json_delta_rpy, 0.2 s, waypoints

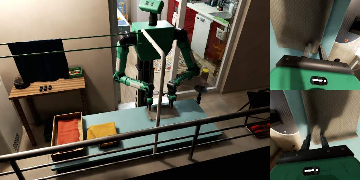R 348 -99 815, 10 0 -100, 100 0 10, 35. L 360 109 814, 9 1 -100, -100 2 -9, 29. Base. Camera 1685 -582 2013, -79 21 -58, 25 97 1

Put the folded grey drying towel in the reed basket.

{"right": {"position": {"x": 3.0, "y": -0.2, "z": -2.1}, "rotation": {"roll": 0.1, "pitch": -1.0, "yaw": 0.0}, "grip": 0.28}, "left": {"position": {"x": 2.6, "y": -0.1, "z": -1.6}, "rotation": {"roll": -0.1, "pitch": -1.0, "yaw": 0.3}, "grip": 0.25}, "base": {"forward": 0.0, "left": 0.1, "turn_left": 0.0}}
